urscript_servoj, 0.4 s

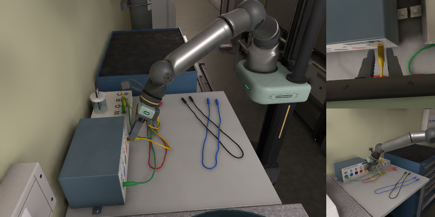R joints -56 60 -33 61 32 34 27, 663 483 66, 48 23 -85, 1 -97 -26, 20. Torso joints 534. Camera 589 1093 587, -4 -82 -57, -100 7 -3
servoj([-0.9694, 1.0424, -0.5716, 1.0731, 0.5597, 0.6008, 0.4650])
rq_move(208)
set_torso([0.534])

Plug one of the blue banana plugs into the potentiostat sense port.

servoj([-1.1120, 0.9342, -0.6958, 1.2508, 0.5168, 0.6235, 0.6342])
